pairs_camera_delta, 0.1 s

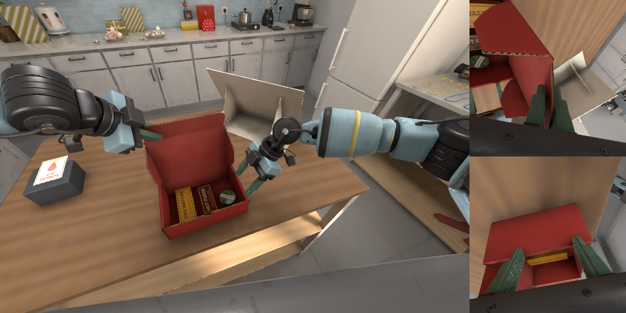R 28 79 543, -53 71 46, 34 68 -65, 70. L -199 -57 436, 32 8 95, -30 -94 18, 9. Base. Head -7 46. Camera 534, 0 -70 -72

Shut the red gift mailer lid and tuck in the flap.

R: position x=+0 y=+8 z=+8 rotation rx=+0.5 ry=+0.5 rz=-0.7 | L: position x=-5 y=-1 z=+17 rotation rx=+9.0 ry=-2.5 rz=+2.4 grip=-1 | base forward=+0 left=+0 turn_left=+0.0
